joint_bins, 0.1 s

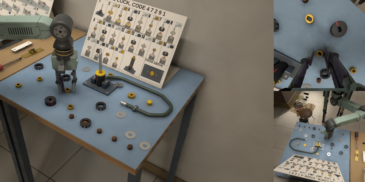R joints -53 104 81 108 74 94 90, 691 -20 25, 0 0 -100, -55 83 0, 34. Torso joints 577. Base. Camera 80 -643 679, 70 37 -61, 52 -85 8

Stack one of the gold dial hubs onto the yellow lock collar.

128 128 128 128 128 128 128 73 128 128 128 128
